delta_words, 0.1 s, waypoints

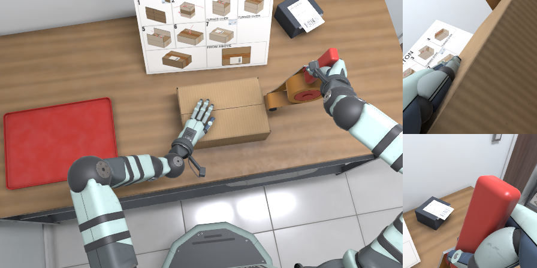R 298 895 418, -43 77 47, 81 10 58, 13, tips 16 23 104, 17 45 104, 4 50 105, -10 43 100. L 4 1166 331, 17 90 40, -38 43 -82, 24, tips 42 -88 62, 23 -121 80, 4 -129 85, -15 -122 81. Base. Camera 1222, 1 97 26, 100 -1 0

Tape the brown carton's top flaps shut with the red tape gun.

R left 25 down 11 away 5 tipaway 2 ccw 4 close 12t498526490i500490496m500486493r500499499 L left 4 down 12 near 4 tipnear 2 cw 1 tipleft 1 close 15t500501501i500504505m500513511r500504504 B500500500
